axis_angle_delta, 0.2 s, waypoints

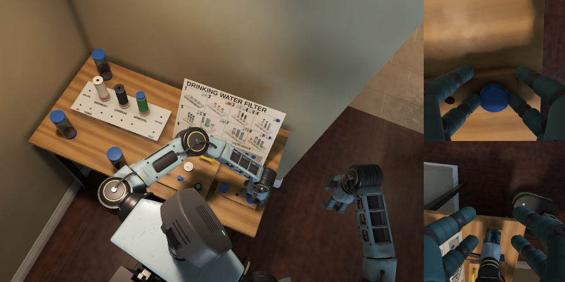R 465 -313 311, 1 0 -100, -96 -29 0, 38, tips 19 -27 131, 19 28 131, -19 27 131, -19 -27 131. L 418 -102 35, 0 0 -100, 4 -100 0, 44, tips 18 31 131, 19 -30 131, -19 -23 130, -19 24 131. Base. Camera -20 -61 1322, 39 17 -91, 54 -84 8

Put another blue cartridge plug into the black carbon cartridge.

right position: 0.0 0.0 0.0; rotation: -0.99 0.16 0.00 0.1; gripper: 3.8; thumb: 0.0 0.0 0.0; index: 0.0 0.0 0.0; middle: 0.0 0.1 0.0
left position: 0.1 0.4 3.6; gripper: 4.4; thumb: 0.0 0.0 0.0; index: 0.0 0.0 0.0; middle: 0.0 0.6 -0.2; ring: 0.0 -0.6 -0.1
base: 0.0 0.0 0.0
